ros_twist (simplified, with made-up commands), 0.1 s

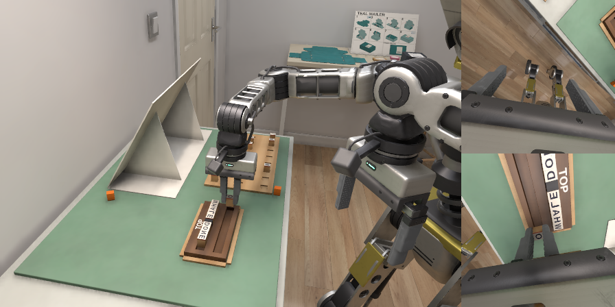R 469 -202 65, 0 0 -100, 87 -50 0, 17. L 381 135 237, 0 0 -100, 0 -100 0, 110. Base. Camera 703 431 570, -30 -82 -49, -95 32 3

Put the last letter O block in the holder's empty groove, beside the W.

right_twist: {linear: {x: -0.004, y: -0.004, z: -0.050}, angular: {x: 0.00, y: 0.00, z: 0.00}}
right_gripper: {position: 0.000}
left_twist: {linear: {x: 0.000, y: 0.000, z: 0.000}, angular: {x: 0.00, y: 0.00, z: 0.00}}
left_gripper: {position: 0.110}
cmd_vel: {linear: {x: 0.000, y: 0.000}, angular: {z: 0.00}}
